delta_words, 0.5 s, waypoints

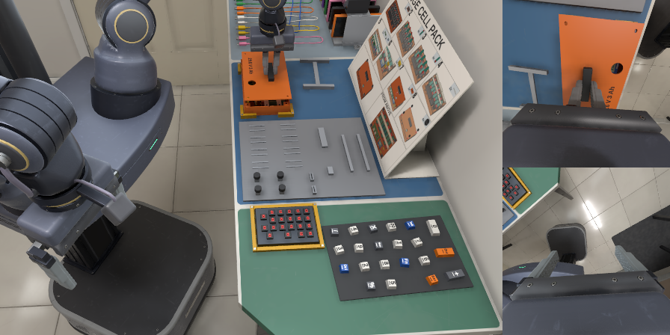R -210 500 276, 0 100 0, -40 0 -92, 110. L 58 704 925, 1 100 0, -100 1 -5, 15. Base. Camera 777, 1 77 63, 100 -1 0

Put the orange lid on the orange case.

R right 1 tipaway 0 L left 2 down 9 near 2 tipaway 0 close 15 B500500500
